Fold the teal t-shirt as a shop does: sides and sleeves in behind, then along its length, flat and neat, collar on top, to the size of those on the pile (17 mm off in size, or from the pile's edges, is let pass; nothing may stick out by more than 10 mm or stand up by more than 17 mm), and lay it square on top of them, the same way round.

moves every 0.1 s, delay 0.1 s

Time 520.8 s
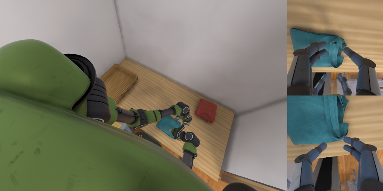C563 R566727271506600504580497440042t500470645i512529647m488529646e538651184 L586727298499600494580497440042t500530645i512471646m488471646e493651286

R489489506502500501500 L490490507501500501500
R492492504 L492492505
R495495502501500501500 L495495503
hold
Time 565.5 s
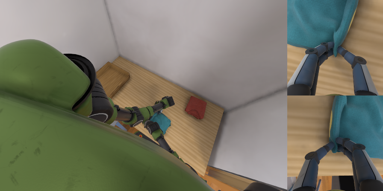C563 R515742301520595524587494452004t500489647i512510648m488511648e558657208 L537742326495597477413507548004t500512647i512491648m488492648e487653290

Ri500491498
Rt500515494i500491495m500489495 Lt500491497i500506497m500506497
Rt500523489i500485492m500482492 Lt500481492i500512493m500512493
Rt500529484i500480489m500477489 Lt500473487i500518490m500518490
Lt500472485i500520489m500520489
Ri500480489
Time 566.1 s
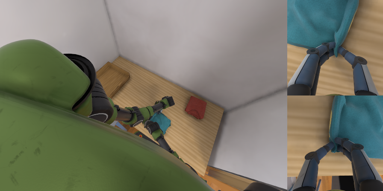C563 R515742301520595524587494452001t500490647i512507648m488510648e558657208 L537742326496597477413507548001t500513646i512494647m488495647e487653290

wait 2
R500499499 L500498499499501499500
R500497499500501500500 L500496499499501498500
R500495499500502499500 L500494499498502496500
R501492498500503498500 L500492499497502494500
R502489497499503498500 L500489498495503492500
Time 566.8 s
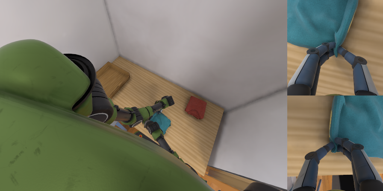C563 R515741300520595524587494451001t500490647i512507647m488510648e558657208 L537741326498597476414511549001t500512646i512494647m488495647e485653290

R503485496499504497500 L501485497494504490500
R503482496498505497500 L503482497493505488500
R504480495498505496500 L504481496493505488500
R505479495497504496500 L505480495493504489500
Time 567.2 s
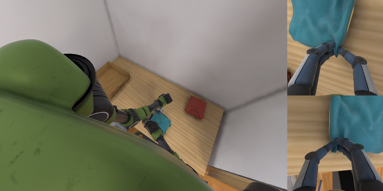C563 R517736299525595521584490446001t500490646i512507647m488510648e559657206 L538736325508594468418525552001t500512646i512494647m488495647e480655288

R507479493497504495500 L506479493494504491500
R507478493497504495500 L507478493494504492500
R508478492497504495500 L508478492494504492500
R508478492497504495500 L508478492494504491500
